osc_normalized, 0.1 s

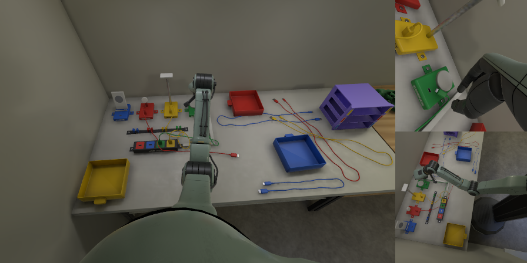R 783 -254 77, 10 -37 -92, 98 19 4, 9, tips 19 36 149, 21 75 150, 8 53 90, -14 48 80. Base. Head -17 51. Camera 102 -22 720, 60 -18 -78, -29 -96 0

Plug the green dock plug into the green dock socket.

[0.007, -0.016, -0.006, -0.012, -0.002, -0.109, 0.84, 0.000, 0.000, 0.000, 0.000, 0.000, 0.000, 0.000, 0.000, 0.000, 0.000, 0.000, 0.000, 0.000, 0.000, 0.000, 0.000, 0.000]
